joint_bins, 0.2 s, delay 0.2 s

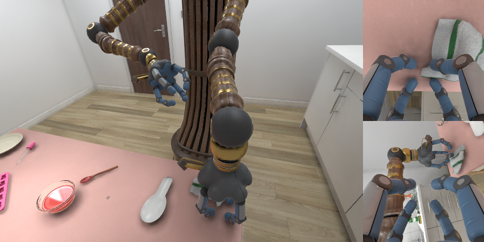R joints 42 62 -115 114 -19 -25 -57, 642 152 1044, 53 81 -26, -69 24 -68, 50, tips 0 -35 179, 35 0 179, 0 35 179, -35 0 179. L joints -3 51 39 41 -29 -85 33, 842 381 819, 0 -1 -100, -57 -82 1, 43, tips 0 30 178, 32 0 179, 0 -32 179, -32 0 179. Torso joints 451. Camera 1124 434 1309, -72 -41 -56, -46 89 -7

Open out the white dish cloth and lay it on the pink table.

128 128 128 128 128 128 128 65 128 128 128 128 128 128 128 128 128 128 128 128 128 128 128 128 128 128 128 60 128 129 129 128 128 128 128 128 128 128 128 128 128
